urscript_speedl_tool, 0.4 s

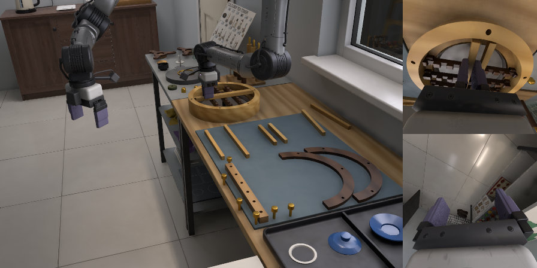R -341 471 1024, 0 100 0, 83 0 -56, 94. L 2 593 1470, 0 100 0, -28 0 96, 11. Base. Camera 669, -2 46 89, 100 4 0

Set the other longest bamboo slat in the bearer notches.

speedl(in_tool([0.000, 0.000, 0.000, 0.00, 0.00, 0.00]), a=5) # right
rq_move(0) # right
speedl(in_tool([0.001, 0.001, 0.020, 0.00, 0.00, 0.00]), a=5) # left
rq_move(185) # left
set_base([0.000, 0.000, 0.000])
